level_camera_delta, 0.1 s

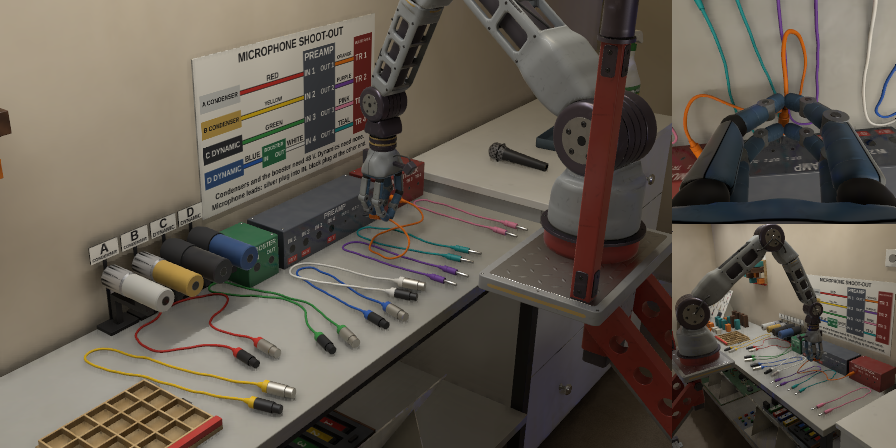R 101 774 1793, 1 100 0, -69 0 -72, 0, tips 18 -6 148, 18 8 148, -18 6 144, -18 -8 144. Base. Camera 866, 0 41 91, 100 0 0

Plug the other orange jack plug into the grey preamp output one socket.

R491520502500490501500t500510495i500487494m500499499r500501499
